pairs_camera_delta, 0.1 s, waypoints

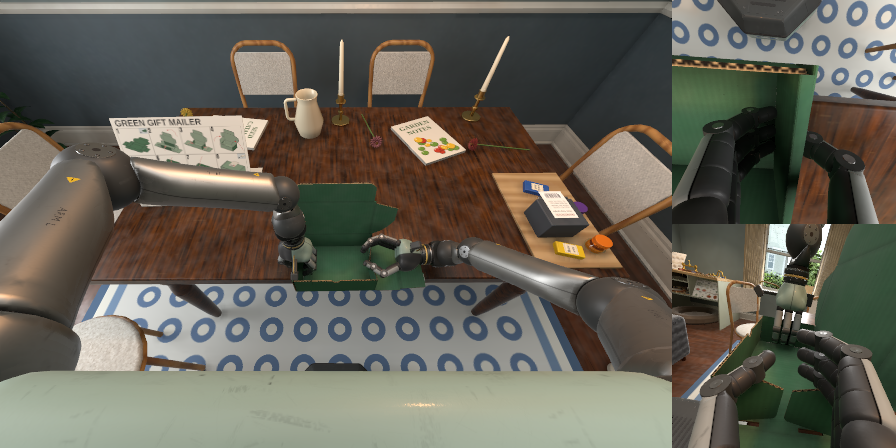R 90 93 726, -100 4 -3, -4 -94 34, 24, tips 0 -19 142, 23 23 146, 0 23 145, -23 23 146. L -111 127 778, -1 57 82, -100 0 -1, 16, tips 0 17 143, 23 -17 145, 0 -17 145, -23 -16 145. Base. Head 0 55. Camera 1498, 0 -57 -82

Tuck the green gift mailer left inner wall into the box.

R: position x=+1 y=+4 z=+5 rotation rx=+0.2 ry=+0.0 rz=+0.4 grip=+9 thumb thumb_x=+0 thumb_y=-6 thumb_z=+3 index index_x=+0 index_y=+3 index_z=+1 middle middle_x=+0 middle_y=+3 middle_z=+1 ring ring_x=+0 ring_y=+3 ring_z=+1 | L: position x=+3 y=+0 z=+0 rotation rx=+0.2 ry=+0.3 rz=-0.1 grip=-16 thumb thumb_x=+0 thumb_y=-12 thumb_z=-4 index index_x=+0 index_y=+5 index_z=-1 middle middle_x=+0 middle_y=+4 middle_z=-1 ring ring_x=+0 ring_y=+4 ring_z=-1 | base forward=+0 left=+1 turn_left=+0.0 | head pan=+0.1 tilt=+0.0
